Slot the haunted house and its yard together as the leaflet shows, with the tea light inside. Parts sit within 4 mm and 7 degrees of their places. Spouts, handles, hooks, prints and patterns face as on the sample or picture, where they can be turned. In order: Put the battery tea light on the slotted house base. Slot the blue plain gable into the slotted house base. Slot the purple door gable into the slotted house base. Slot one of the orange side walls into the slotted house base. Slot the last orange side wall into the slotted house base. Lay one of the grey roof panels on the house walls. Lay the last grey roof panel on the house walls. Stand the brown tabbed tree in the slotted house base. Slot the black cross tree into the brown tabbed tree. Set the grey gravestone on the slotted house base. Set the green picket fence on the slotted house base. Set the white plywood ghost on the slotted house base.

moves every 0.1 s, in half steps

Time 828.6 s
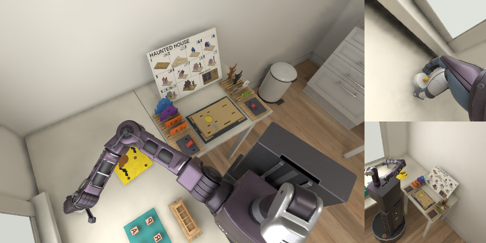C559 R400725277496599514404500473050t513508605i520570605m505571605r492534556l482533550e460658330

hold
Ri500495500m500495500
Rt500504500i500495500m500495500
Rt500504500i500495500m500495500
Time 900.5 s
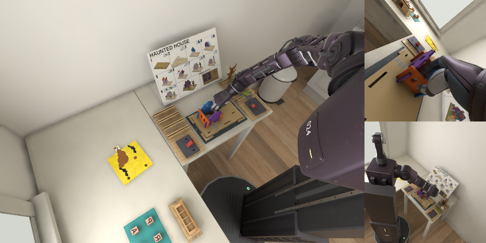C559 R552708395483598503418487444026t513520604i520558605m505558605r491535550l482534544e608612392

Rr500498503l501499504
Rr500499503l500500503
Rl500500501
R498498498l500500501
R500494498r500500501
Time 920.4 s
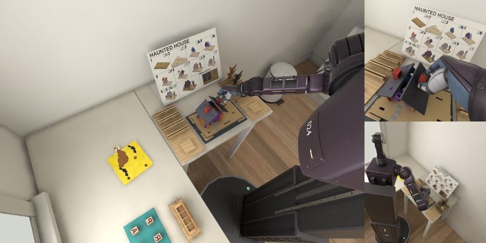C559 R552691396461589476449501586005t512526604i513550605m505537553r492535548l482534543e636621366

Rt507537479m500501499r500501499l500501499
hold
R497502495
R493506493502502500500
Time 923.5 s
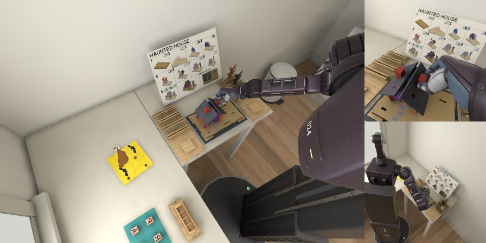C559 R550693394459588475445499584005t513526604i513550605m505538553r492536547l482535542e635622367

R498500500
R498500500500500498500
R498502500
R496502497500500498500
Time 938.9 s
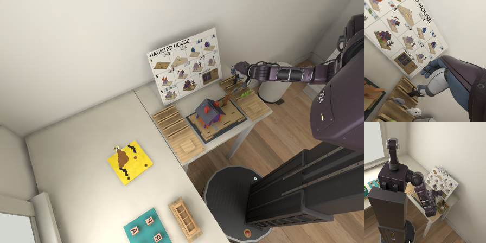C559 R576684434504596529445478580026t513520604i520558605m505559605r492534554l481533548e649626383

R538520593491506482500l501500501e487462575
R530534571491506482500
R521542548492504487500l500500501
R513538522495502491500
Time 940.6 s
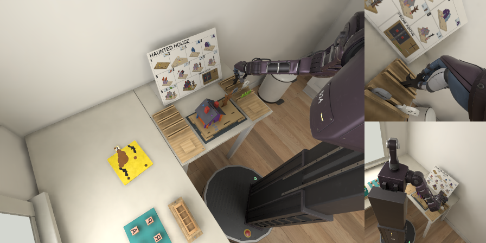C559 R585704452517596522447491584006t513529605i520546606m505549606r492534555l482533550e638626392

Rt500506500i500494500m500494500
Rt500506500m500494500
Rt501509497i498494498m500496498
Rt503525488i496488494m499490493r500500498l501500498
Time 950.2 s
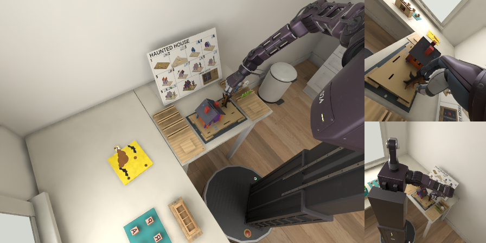C559 R570697415498600499416498446027t513519604i520559605m505558605r492534555l482533550e622597422

hold
Rm500504502
hold
R500502500i500501500
R500490500m500505503
R498474498
R496458497500500500500i499499500
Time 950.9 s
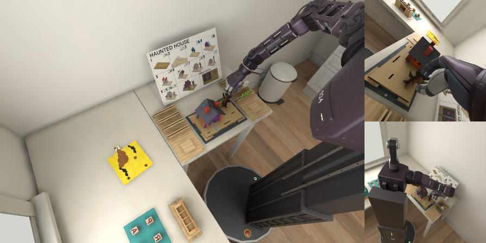C559 R570695415499600499416498446029t513519604i520560605m505562607r492534555l482533550e623595423

R499456496m500498499
R501464496m500497498
R498478498
R498490500
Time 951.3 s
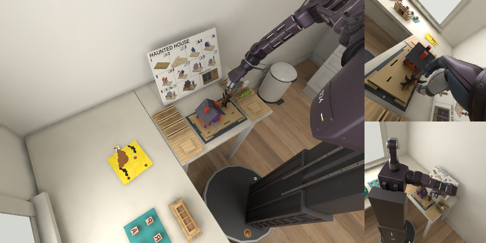C559 R570688415499600499416498446028t513519604i519559605m505560606r492534555l482533550e624589425

hold
hold
Ri500502500m500499499
Rt499493501i499509501m499492495
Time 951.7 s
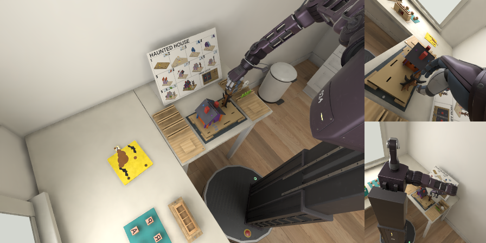C559 R570688415499600499416498446028t513519604i519560606m505559605r492534555l482533550e624589425

Rt500483501i497520501m499484482
Rt500475499i495524499m500479467
Rt500477498i495520497m500486466
Rt500485498i496511497m501496479
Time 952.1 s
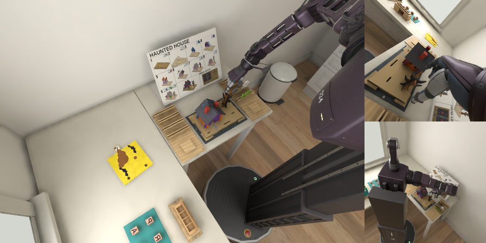C559 R570688415499600499416498446056t512493604i514586605m505537569r492534555l482533550e624589425

Rm501499492
Rm500500496
hold
R500500500502500500500t500515501i500490501
R503504505506500503500
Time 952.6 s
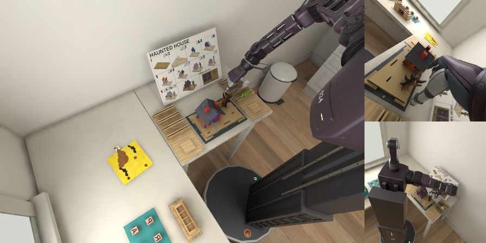C559 R570688415499600499416498446050t513497605i513583605m505537563r492534555l482533550e624589425

R508504513513500508500t500509501i500491501
R514500528524502514500t500504500i500494501
R519494545532502517500t500507500i500490501m500500499
R527492559536500518500t500502500i500497500
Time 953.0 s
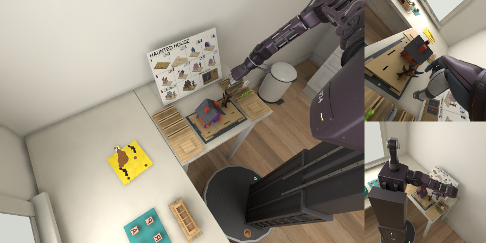C559 R573688422490598515415499447036t513506605i513572606m505537562r492534555l482533550e629589424

R536510556537500520500t500509500i500491500r500500499l500500499
R549542536535500522500t500498500i500502500r499500500l501500500
R560572517533500521500l501500500
R562584503532500519500r500500501l500500501
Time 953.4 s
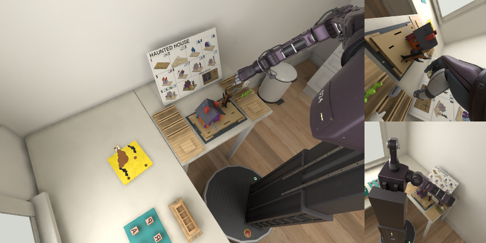C559 R582696430477590536416500446036t513506605i513573606m505537562r491534555l483533550e642598415

R551582500526500516500
R532570501521500511500
R511554506513500508500
R497536508
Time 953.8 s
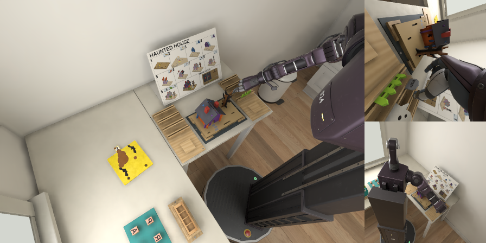C559 R588708431470583547416500446038t513505605i513573606m505537562r492534556l482533551e646614401

R493520505
hold
R498500500
hold
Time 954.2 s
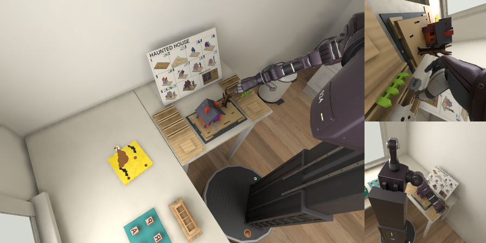C559 R587710432470583547416500446038t513505605i513573606m505537562r492534556l482533551e644617400

hold
R493510503t500504500i500497500
R489520508
R486530514t500504500i500497500
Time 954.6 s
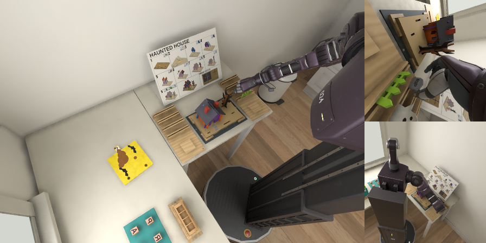C559 R586713433470583547416500446033t513508605i513571606m505537562r492534556l482533551e641619400

R485530516502498500500t500503500i500496500
R488526512t500503500
R491518507t500503500i500496500
R495508503t500504500i500495500
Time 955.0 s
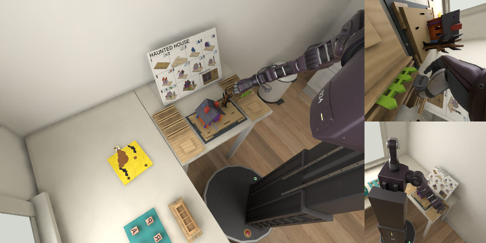C559 R584717436469583547416500446028t513511605i513567606m505537562r492534556l482533551e633624398

Rt500504500i500495500
R498500500t500504500i500494500
Rt500504500i500494500
Rt500504500i500494500
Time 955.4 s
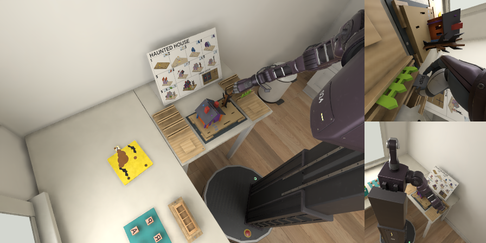C559 R584718436469583547416500446021t513516605i513560606m505537562r492534556l482533551e632624398

Rt500505500i500493500
Rt500508499i500491498r500500499l500500499
Rt502524493i503476491m500500498r500500498l500500498
Rt504537484i506465482m500500497r500500497l501500498
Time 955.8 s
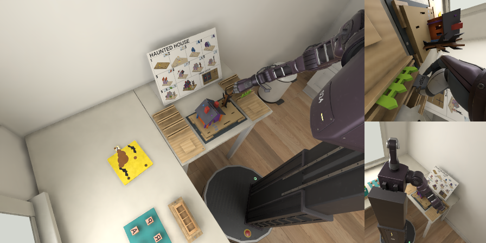C559 R584718436470583547416500446018t513517605i512557605m505537561r492534554l482533549e632624398

Rt504540482i507463480l501500498
Rt505541481i508462479m500500497r500500498l501500498
Rr500500498
Rm500500497r500500498l500500498
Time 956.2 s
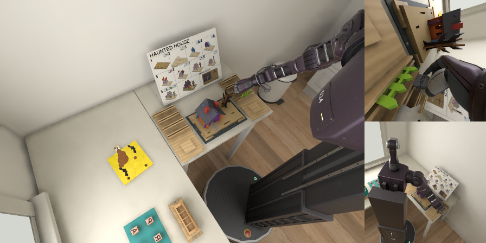C559 R584718436470583547416500446017t513519604i512558605m505537557r492534552l483533547e632624398

R499498496r500500498l500500498
hold
Rt504539482i508460478m500500498r500500498l500500498
hold
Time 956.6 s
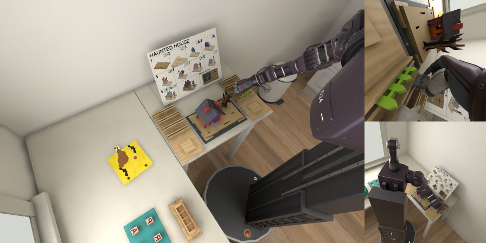C559 R584718436470583547416500446016t513519604i512559605m505537555r492533550l482533545e632624398

hold
R498490498m500501498r500501499l500501499
R498480498
R498460498
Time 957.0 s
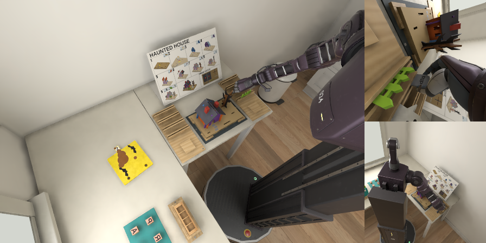C559 R584715435470583547416500446017t513519604i512559605m505538553r492534548l482534544e634623399

R499444492498500500500r499501499l500501499
R499432469496498499500
R497430443492498499500
R495440414488496498500
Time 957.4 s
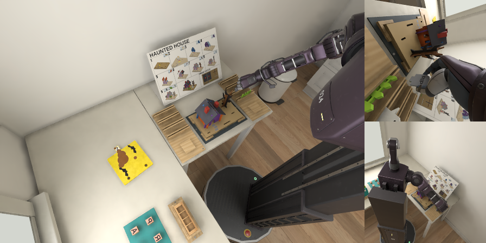C559 R584703429470585544416499445017t513519604i512559605m505538553r491535548l482535543e646612403

R491452398484496498500t504539482r500501499
R491464387484494498500
R487474383486496498500
R477482383490496498500
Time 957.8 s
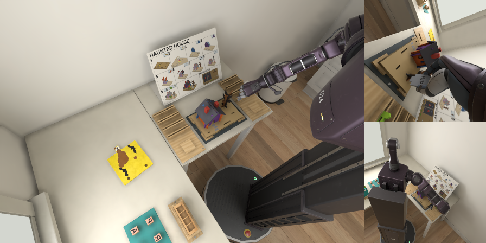C559 R582697407471589535418495443017t512519604i513559605m505538553r491536547l482535543e653606403

R465488385492496501500
R447494393
R434500401
R420506413502500500500
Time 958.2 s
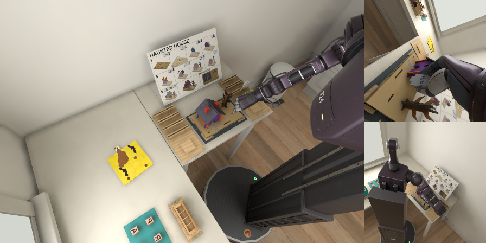C559 R572696387470590532419494442017t512519604i513559605m505538553r491536547l482535543e653612398

R409510421504500499500e442564479
R401516432506502499500e431568473
R400522440508502501500e425570462
R403534445512502502500
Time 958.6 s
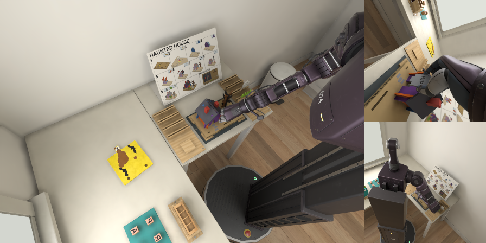C559 R553699374470588537418496443017t512519604i513559605m505538553r491536547l482535543e641625392

R414544451514502502500
R437550464512504502500
R460552474510502502500
R482542487506502501500
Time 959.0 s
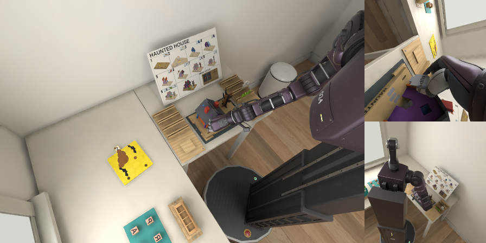C559 R542709368470584544417500444017t512519604i513559605m505538553r491536547l482535543e629636379

R493528493
R498514498
hold
hold
hold
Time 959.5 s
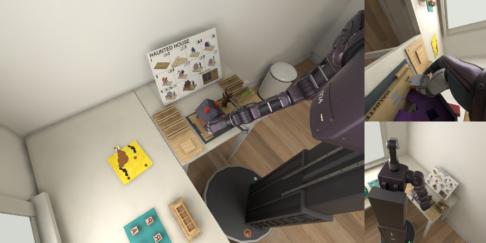C559 R542712368470584545417500445017t512519604i513559605m505538553r491536547l482535543e628638375

R500506498502502502500
R502512498503502505500
R505514497
R502510498
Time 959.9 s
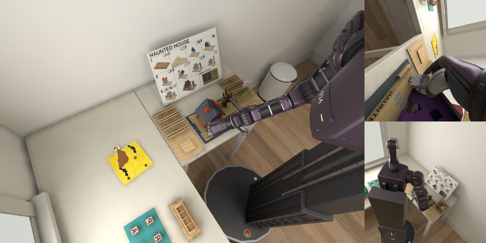C559 R542713368469583546416499445017t512519604i513559605m505538553r491536547l482535543e628639371

R500508500
R498506500
hold
hold
hold
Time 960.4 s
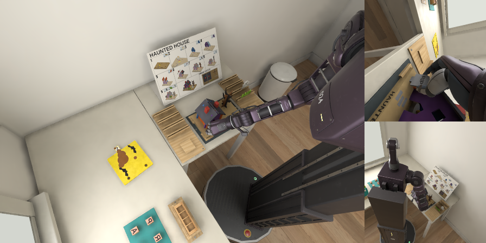C559 R542714368469583546416499445017t512519604i513559605m505538553r491536547l482535543e628639371

R498506498
R498510498502502502500
R498514498
R500516498
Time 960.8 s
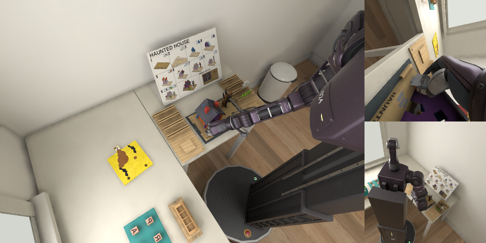C559 R542715368468582547416498446017t511519604i512559605m505538553r491536547l482535543e628640368

R500516498
R500514500
hold
hold
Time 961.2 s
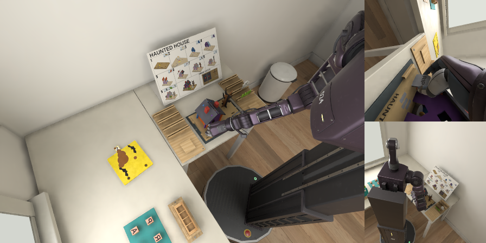C559 R542717368468582547416498446017t509519604i512559605m505538553r491536547l482535543e627640366

hold
R498504500t505521494i504477493
R498500498500500500500t501500500i500499500
Rt500498500i500502500
Rt499497500i499504500
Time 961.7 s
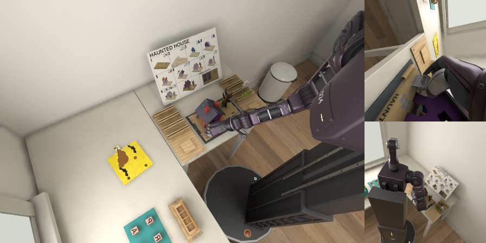C559 R542717367468582547416498446021t509517604i512561606m505538553r491536547l482535543e627640366

R500500498t501491500i500510500m500499502r500500501l500500501
R500496498t503478499i501522499m500500505r500497503l501498502
R503492494t503477499i500522499m500500505r500498505l500498504
R506484489t502485500i500514499m500500505r500499503l500499503
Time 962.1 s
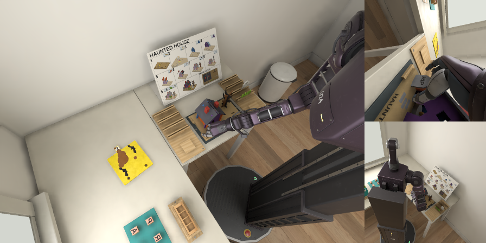C559 R543716367468582547416498446053t511495604i512584605m505538557r492533551l482533546e628640366

R513468480m500499504r500500502l500500502
R524452477498500500500m500499504r500501503l500501503
R546440493494500497500t501501500r500501503
R567440514488498496500r500501503
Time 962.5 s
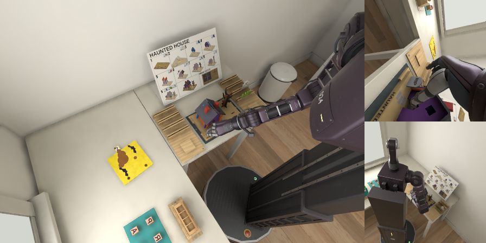C559 R549707364469584545416498446055t512493604i512585605m505536562r492534554l481534549e635637370

R584452547487496494500r500500502
R588470572485496494500
R588486588485498494500r500499501
R585496594487498494500
